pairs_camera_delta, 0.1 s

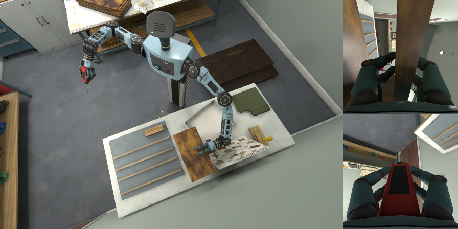R -620 -271 1001, -40 80 44, 82 53 -22, 35, tips 19 -27 129, 19 24 129, -19 25 130, -19 -24 130. L 179 261 979, -94 33 -11, 1 -29 -96, 9, tips 18 11 129, 19 -14 130, -19 -17 131, -19 8 130. Base. Camera 1335, -4 -34 -94

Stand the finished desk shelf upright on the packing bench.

R: position x=+0 y=+1 z=+7 rotation rx=-0.1 ry=+0.1 rz=+0.0 grip=-15 thumb thumb_x=+0 thumb_y=+31 thumb_z=-14 index index_x=+1 index_y=-45 index_z=-30 middle middle_x=+1 middle_y=-44 middle_z=-26 ring ring_x=+1 ring_y=+44 ring_z=-27 | L: position x=+0 y=-1 z=+3 rotation rx=-0.4 ry=-0.6 rz=+0.2 grip=-9 thumb thumb_x=+0 thumb_y=-31 thumb_z=-22 index index_x=+0 index_y=+46 index_z=-38 middle middle_x=+0 middle_y=+49 middle_z=-41 ring ring_x=+0 ring_y=-43 ring_z=-41 | base forward=+0 left=+0 turn_left=+0.0
